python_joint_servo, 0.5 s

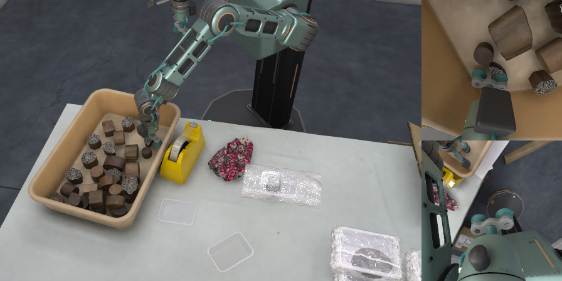R joints 152 -15 59 72 63 -71 -3, 449 90 325, 0 0 -100, 0 -100 0, 40. L joints 122 -9 -6 75 -15 -46 26, 650 183 25, 0 -2 -100, 18 -98 2, 0. Torso joints 521. Camera 994 1012 1115, -36 -51 -78, -81 58 0
right.servo_j([2.645, -0.261, 1.035, 1.254, 1.095, -1.234, -0.045])
right.gripper.move(0.040)
left.servo_j([2.123, -0.154, -0.098, 1.307, -0.269, -0.795, 0.458])
left.gripper.move(0.000)
torso.move(0.521)

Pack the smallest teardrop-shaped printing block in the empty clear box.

right.servo_j([2.646, -0.264, 1.030, 1.249, 1.094, -1.238, -0.047])
left.servo_j([2.276, -0.154, -0.075, 1.316, -0.259, -0.955, 0.462])
